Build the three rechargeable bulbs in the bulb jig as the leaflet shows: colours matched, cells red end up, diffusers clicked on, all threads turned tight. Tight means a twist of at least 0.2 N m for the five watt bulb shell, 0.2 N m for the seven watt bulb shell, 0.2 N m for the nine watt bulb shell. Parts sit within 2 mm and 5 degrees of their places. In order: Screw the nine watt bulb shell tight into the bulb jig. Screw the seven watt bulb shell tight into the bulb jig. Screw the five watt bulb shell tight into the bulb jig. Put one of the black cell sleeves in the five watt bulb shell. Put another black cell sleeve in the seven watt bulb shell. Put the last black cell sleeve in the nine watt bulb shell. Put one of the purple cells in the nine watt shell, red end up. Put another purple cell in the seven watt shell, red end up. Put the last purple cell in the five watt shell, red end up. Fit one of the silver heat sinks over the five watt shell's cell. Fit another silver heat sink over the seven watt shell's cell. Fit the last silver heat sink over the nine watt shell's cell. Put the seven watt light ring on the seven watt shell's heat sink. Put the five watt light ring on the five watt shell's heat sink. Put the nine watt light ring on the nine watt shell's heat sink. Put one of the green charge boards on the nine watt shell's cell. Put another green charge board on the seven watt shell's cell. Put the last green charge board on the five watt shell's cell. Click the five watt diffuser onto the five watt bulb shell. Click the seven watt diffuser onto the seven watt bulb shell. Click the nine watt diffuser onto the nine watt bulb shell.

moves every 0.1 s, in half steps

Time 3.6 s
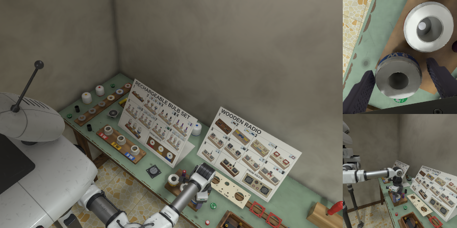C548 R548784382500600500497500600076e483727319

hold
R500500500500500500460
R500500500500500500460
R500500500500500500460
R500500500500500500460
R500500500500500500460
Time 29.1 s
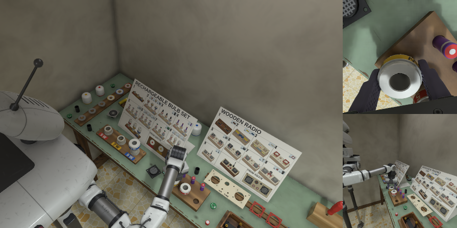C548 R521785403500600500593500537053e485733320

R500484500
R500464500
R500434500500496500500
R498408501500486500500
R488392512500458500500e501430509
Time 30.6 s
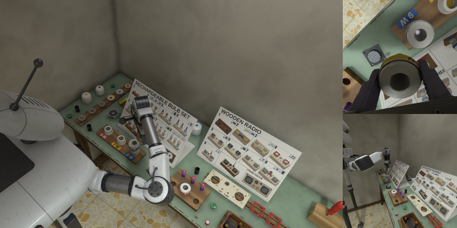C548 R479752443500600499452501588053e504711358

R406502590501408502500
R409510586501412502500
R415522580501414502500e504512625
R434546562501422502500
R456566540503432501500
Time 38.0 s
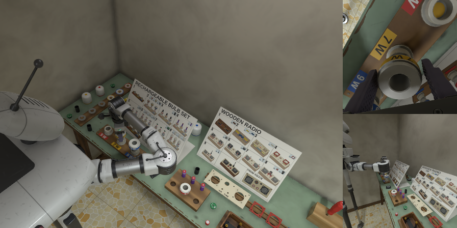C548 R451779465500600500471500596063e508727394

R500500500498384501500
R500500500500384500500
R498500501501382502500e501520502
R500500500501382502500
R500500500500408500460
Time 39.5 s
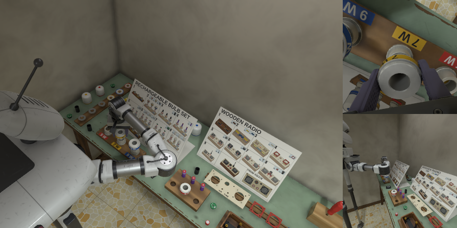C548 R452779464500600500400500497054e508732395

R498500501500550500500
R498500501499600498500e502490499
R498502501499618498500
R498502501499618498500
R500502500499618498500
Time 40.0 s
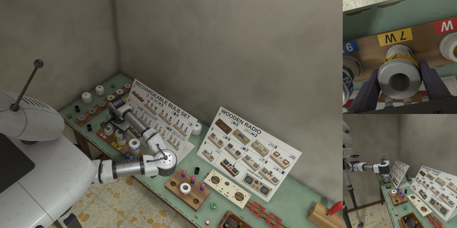C548 R452779464500600500428500570054e508730394

R500502500499620498500e500488500
R499502498499620498500
R497502499497618499500
R498502501497618499500
R500502500497618499500
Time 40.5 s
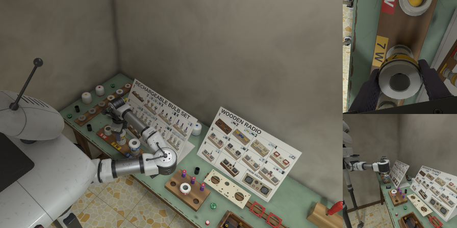C548 R452779464500600501532499595054e508725394

R500502500497618499500
R499502498497618499500
R499502498498618501500
R500502500498616501500
R500502500498616501500
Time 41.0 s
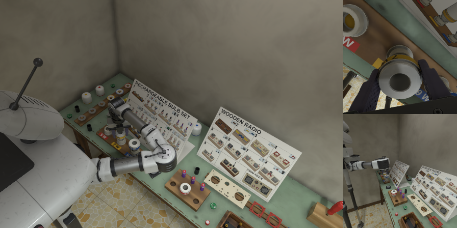C548 R452779464500600501599499514054e507719393

R500502500498618501500
R500502500498620501500
R500502500498618501500
R500502500498618501500e496482498
R500502500500618500500
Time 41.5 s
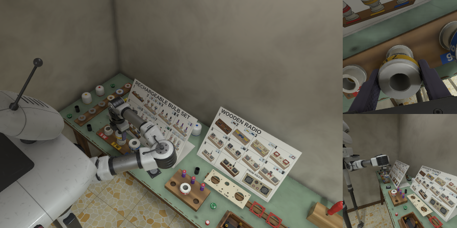C548 R451779464500600500557500417054e506712393

R500502500500618500500
R500502500500610500500
R500502500500568500500
R500502500500524500500
hold
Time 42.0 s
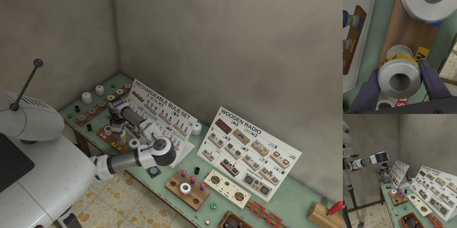C548 R451780465500600500485500401054e505707393

hold
R500502500500498500510
R500502500500498500509
hold
R500500500
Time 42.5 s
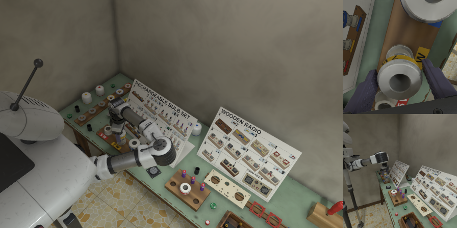C548 R451780465500600500485500401064e505707393

R500498500500492500500
R500500500500456500500
R500500500500416500500e509528499
R500500500500396500500
R500500500500394500500
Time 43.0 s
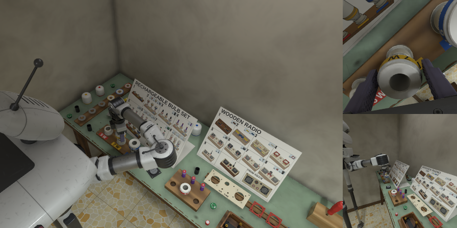C548 R451780464500600500546500411063e506711393

R500500500500394500500
R500500500500392500500
R500500500501392502500e504526500
R500500500501394502500
R500500500500394500500
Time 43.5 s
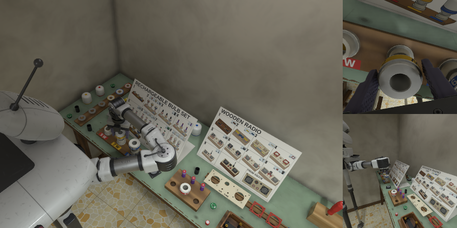C548 R451780464500600500600500492063e507718393

R500500500500394500500e504524502
R498500501500394500500
R500500500500392500500
R500500500500392500500
R500500500500394500500
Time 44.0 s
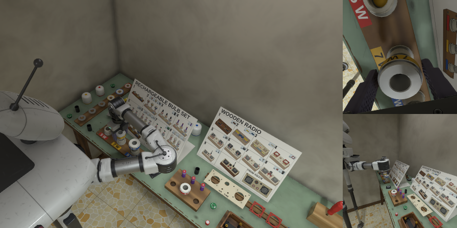C548 R451779464500600500560500580063e508723394

R500500500501394502500e501524502
R500500500501400502460
R500500500500438500460
R500500500500478500460
hold
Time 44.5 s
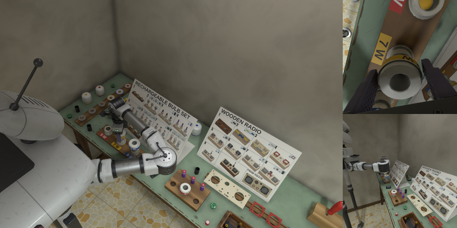C548 R451779464500600500506500600060e508726394

hold
R500500500500500500460
R500500500500500500490
R500500500500500500490
R500500500500500500490
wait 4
R500500500499546498500
R500502500499592498500
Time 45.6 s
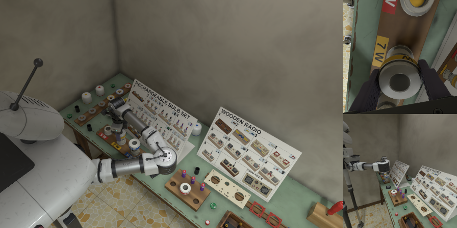C548 R451780464500600500529500596053e508726394

R500502500500606500500
R500502500500606500500
R500502500497608499500
R500502500497608499500e500488500
R499502498500608500500
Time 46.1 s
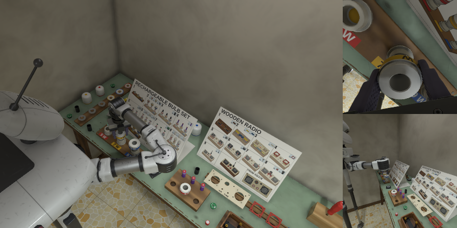C548 R451780465500600500597500526053e508721394

R499502498500608500500
R499502498498608501500
R500502500498608501500
R499502498497608499500
R499500498497606499500
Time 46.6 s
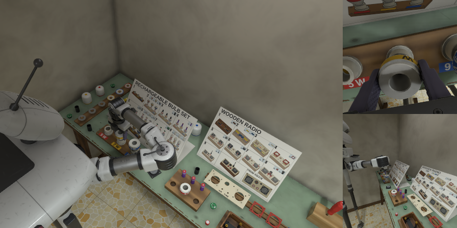C548 R451780465500600501573500432053e507715393

R499500498498592501500
R499500498498578501500
R499500498498572501500e497490502
R499500498498570501500
R499500498498570501500
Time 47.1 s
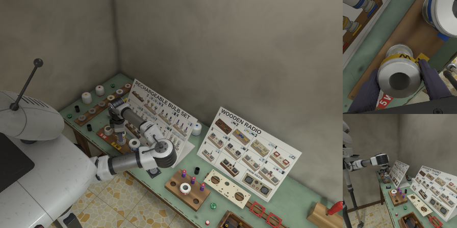C548 R451780464500600500513500401055e506711393

R503500501499572498490
R502500499499548498490
R503500501500520500490
R502500499500508500490
R503500498500506500490
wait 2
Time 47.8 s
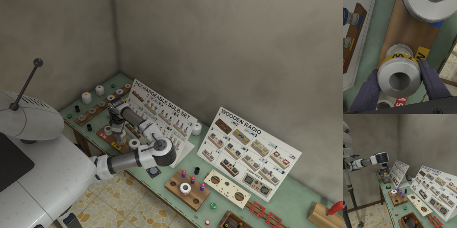C548 R451780465500600500487500401053e505708393

hold
hold
hold
R503500498500506500511
hold
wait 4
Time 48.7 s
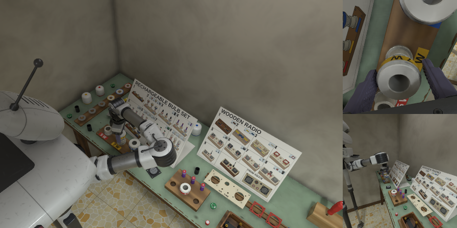C548 R451780464500600500485500401064e505708392

hold
R501486502
R501470502500498500504
R502446499500492500500
R508428493500486500500
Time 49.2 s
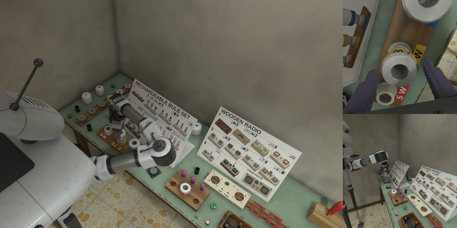C548 R452771464500600501489501401068e504705391

R526436478500478500500e500490456
R548456460500470500500e506510431
R570478441498462501500e509528404
R584494425498458501500e503540387
R591502419500454500500e495550377
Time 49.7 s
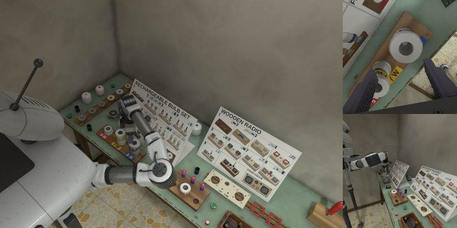C548 R469763449499600500522500402068e505709370

R594502419500454500500e487550383
R594500419499454498500e478546392
R594500419499454498500
R594502419500452500500e458514401
R594502419500452500500e454500413
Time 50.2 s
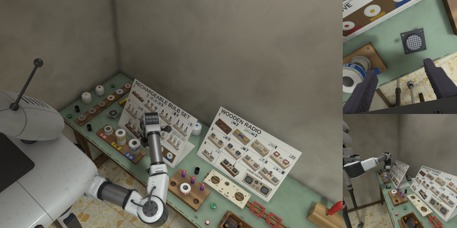C548 R494763427499600501562501421068e498719340

R593500418499454498500e455500427
R593502418499454498500e454494434
R596502418499452498500e460504444
R594500419500452500500e469510458
R591502421500454500500e469488467
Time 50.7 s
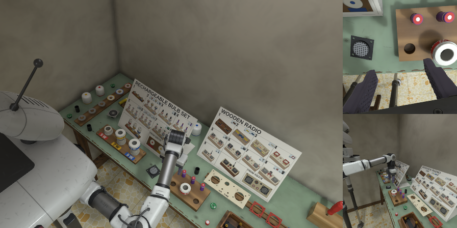C548 R520763405499600500589501455068e487720323

R588504425499456498500e476490475
R570518438499462498500e484508481
R549536457500468500500e493522488
R526540478500476500500e499526494
R512532493499486498500
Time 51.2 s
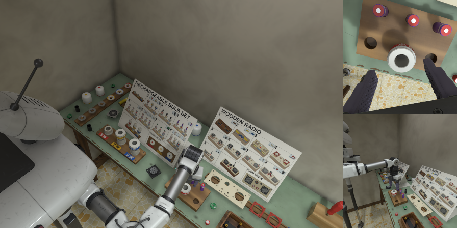C548 R534770392499600500599501483068e483723319

R502518499499494498500
hold
hold
hold
R500514500
R502530499
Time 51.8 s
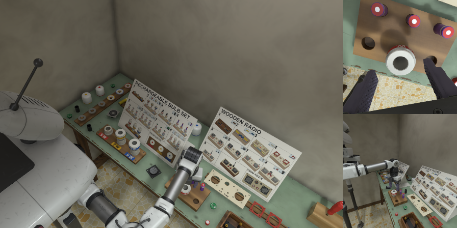C548 R534772392500600500599500485068e483724319

R502544499
R500550500
R498544501
R500534500
R500520500
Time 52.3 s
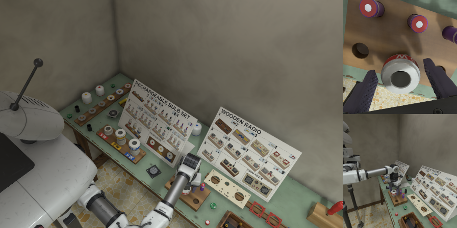C548 R534784392500600500599500485068e483730318

hold
hold
R500498500500498500460
R500500500500498500460
R500500500500500500460
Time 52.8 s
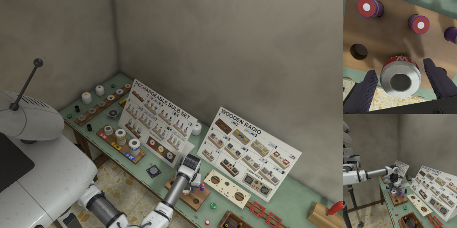C548 R534785392500600500599500485068e483730318

hold
R500500500500500500460
R500500500500500500490
R500500500500500500490
R500500500500500500490
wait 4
R500484500
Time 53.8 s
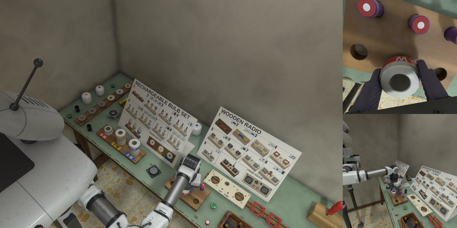C548 R534785392500600500599500485049e483730318

R502464499
R502434499500496500500
R498408501500486500500
R486390513500458500500
R470392527501432502500e499432514
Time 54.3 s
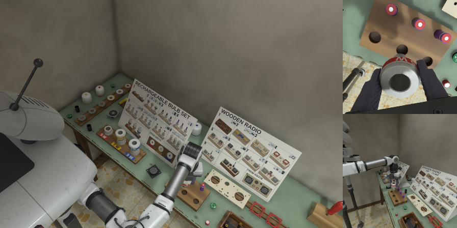C548 R532762394500600500600500508049e483720319

R445418548501418502500e505444520
R422448569500416500500e507450524
R410476580500414500500e513458530
R404492586501414502500e527484538
R401500588501414502500e539504547
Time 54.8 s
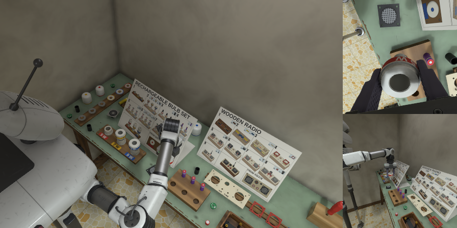C548 R510752414500600500563500577049e486708327

R401502588501412502500e546508559
R401502588501412502500
R401500588501414502500
R401500588501414502500
R401500588501412502500
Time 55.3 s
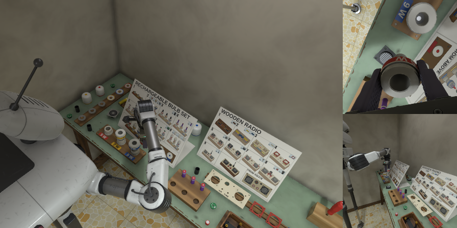C548 R483752438500600500485500599049e500710348

R401502588501412502500
R403502587501414502500
R403500587501414502500
R403500587500414500500e505498643
R402500585500414500500e492498644
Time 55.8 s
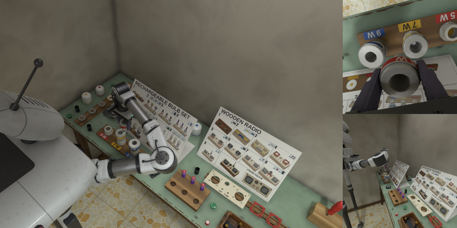C548 R456752462500600499417501556049e506710385

R402502585501414502500e481504641
R405510583501414502500
R412524579503416501500
R433548560503424501500
R457566537501436502500
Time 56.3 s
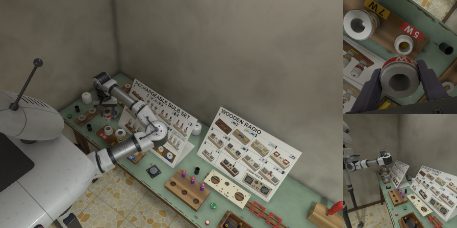C548 R434758480500600500401500488049e499715419

R479562519501454502500
R492544507502470499500
R500522500502486499500
R500506500500496500500
hold
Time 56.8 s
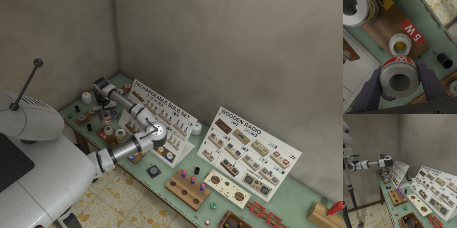C548 R431768483500600500407500463049e498721423

hold
R502508492
R504518486
R503526485
R502526487
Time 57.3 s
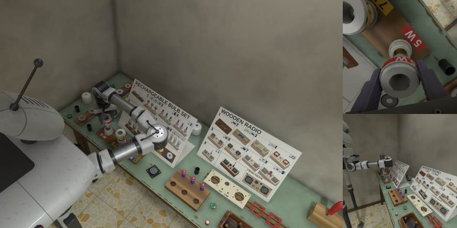C548 R432772480500600500407500464049e499723422

R500524493
R501524497
R500524500
R500520500
R499512498
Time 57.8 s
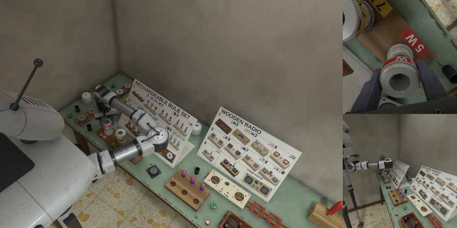C548 R432778480500600500407500464050e500726421

hold
hold
R500500500500546500500
R500500500500594500500
R500500500500610500500
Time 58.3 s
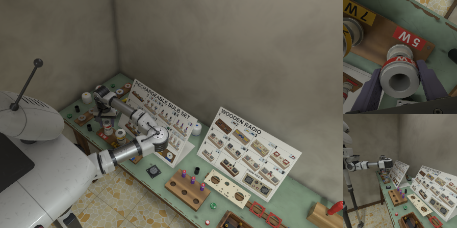C548 R432778480500600500400500508049e500725421

R500500500500612500500
R500500500500612500500
R500500500499612498500
R500500500499612498500
R500500500499612498500
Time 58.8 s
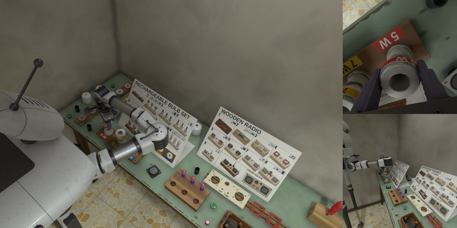C548 R432778480500600500457500590049e500720420

R500500500499612498500
R500500500499612498500
R500500500499612498500
R500500500498610497500
R500500500498610497500
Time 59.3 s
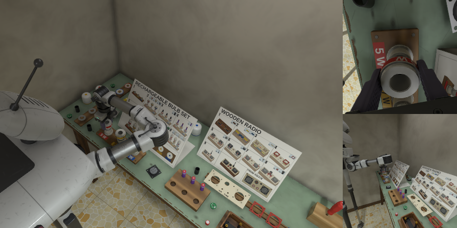C548 R432778480500600500557500582049e499714420

R500500500499612498500e496482500
R500500500499612498500
R501500502499612498500
R501500502499612498500
R503500501499612498500
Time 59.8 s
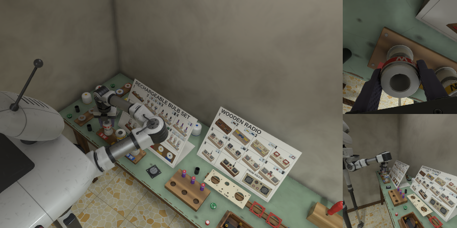C548 R432778480500600500600500491049e497708419

R503498501499612498500
R503498501499612498500e497490499
R503498501499612498500e503506501
R503498501498612497500
R502498499498612497500e501500502
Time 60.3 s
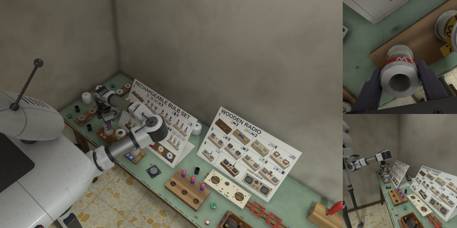C548 R432779480500600501541501409049e496704418

R502498499498604497500e504510502
R503498501497566499500
R503498501497524499500
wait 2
R503498501499500498510
hold
